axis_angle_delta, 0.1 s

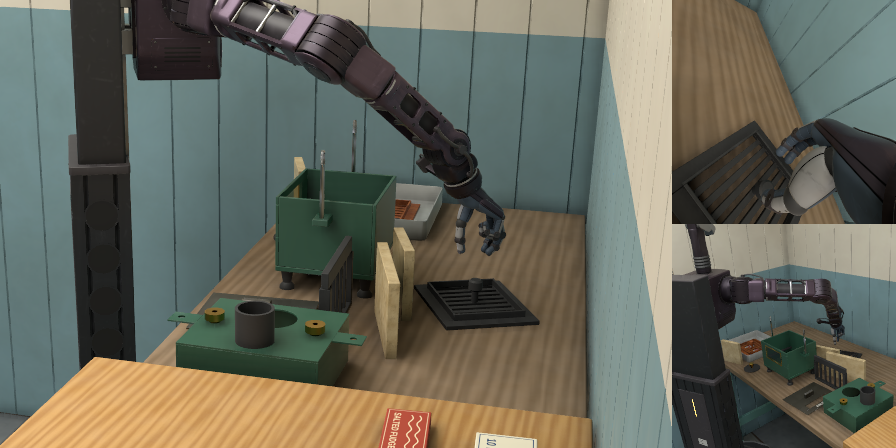R 517 -381 102, -12 -5 -99, 98 17 -13, 39, tips 13 14 104, 20 65 105, 5 65 106, -8 34 55, -18 33 50. Base. Camera -144 -1989 683, 24 92 -30, 97 -24 3

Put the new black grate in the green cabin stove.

position: -0.2 -1.6 -1.5; rotation: -0.14 -0.20 0.97 2.6; gripper: 3.9; thumb: 0.0 0.0 0.0; index: 0.0 0.0 0.0; middle: 0.0 0.0 -0.1; ring: 0.0 0.0 0.0; little: 0.0 0.0 -0.1
base: 0.0 0.0 0.0
